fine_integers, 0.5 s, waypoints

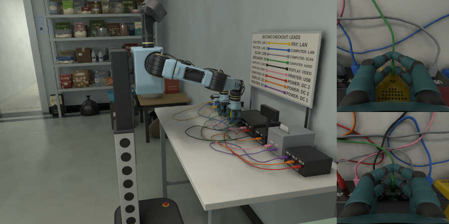R 531 -64 46, -4 0 -100, 0 100 0, 0, tips 19 -3 129, 19 6 130, -19 10 131, -19 -10 131. L 533 108 45, -4 -1 -100, 0 100 -1, 0, tips 18 4 130, 19 -5 131, -19 -10 130, -19 10 130. Base. Camera -106 -1443 560, 17 94 -29, 98 -19 -3
53065,-6384,4562,18,-30967,-64,0,1871,-349,12922,1857,559,13031,-1857,1029,13082,-1857,-962,13096,53274,10788,4511,72,-30989,96,0,1839,422,13013,1857,-492,13123,-1857,-990,13021,-1857,1008,13026,0,0,0

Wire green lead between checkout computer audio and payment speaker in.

54114,-6396,4602,17,-30959,-64,0,1860,2376,10916,1857,-3475,9349,-1857,-3319,9425,-1857,3393,9433,54230,10813,4643,80,-30973,94,36,1823,-2575,10804,1857,3714,9225,-1857,3153,9590,-1857,-3135,9556,-44,0,1
